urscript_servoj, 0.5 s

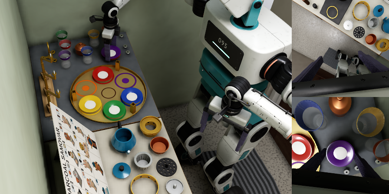R joints 85 92 -112 96 87 -64 49, 328 -549 31, 0 -1 -100, -69 -73 0, 99. L joints 106 66 -87 136 107 -97 97, 300 240 258, 0 0 -100, 43 -90 0, 128. Torso joints 388. Base. Camera 957 722 1352, -36 -53 -76, -86 51 5
servoj([1.4889, 1.6023, -1.9526, 1.6803, 1.5132, -1.1083, 0.8508]) # right
rq_move(58) # right
servoj([1.8559, 1.1501, -1.5244, 2.3803, 1.8744, -1.6971, 1.7002]) # left
rq_move(0) # left
set_torso([0.388])
set_base([0.000, 0.000, 0.0000])

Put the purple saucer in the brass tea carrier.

servoj([1.5194, 1.6396, -1.8950, 1.7312, 1.5057, -1.1983, 0.8450]) # right
rq_move(74) # right
servoj([1.8558, 1.1514, -1.5244, 2.3807, 1.8743, -1.6970, 1.6994]) # left
set_base([0.000, 0.000, 0.0003])
